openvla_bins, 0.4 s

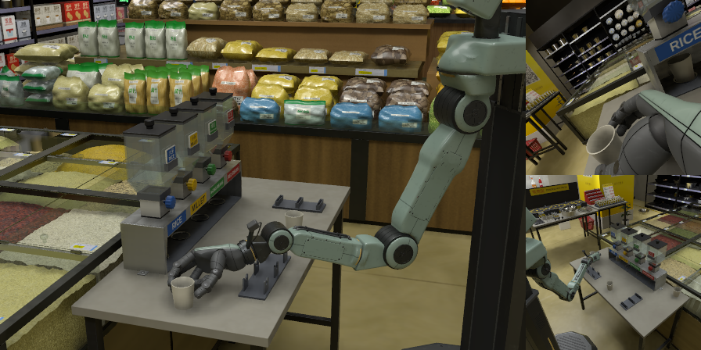R -184 272 1556, -49 64 -60, -84 -17 51, 59, tips 20 17 148, 31 94 150, 8 95 150, -13 48 79. Base. Camera 1512, -1 -95 -32

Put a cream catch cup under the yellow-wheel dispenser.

125 133 126 128 128 128 101 128 132 128 128 124 128 128 123 128 128 128 128 128 128 128
